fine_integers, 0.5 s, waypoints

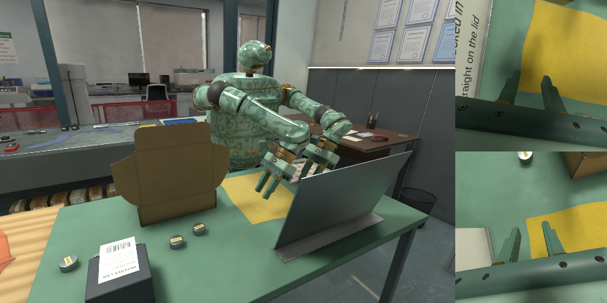R 582 -238 104, -3 -52 -85, -100 5 0, 36. L 592 -63 111, -3 -47 -88, -100 5 0, 36. Base. Camera 1112 -621 475, -84 41 -34, 44 90 1
58234,-23789,10397,18555,-19482,5215,3633,59212,-6269,11148,18908,-19912,4690,3621,0,0,0

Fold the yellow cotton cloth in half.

59270,-23774,1293,18556,-19480,5210,3633,60486,-6399,1671,18836,-19859,4739,3621,-12,0,0
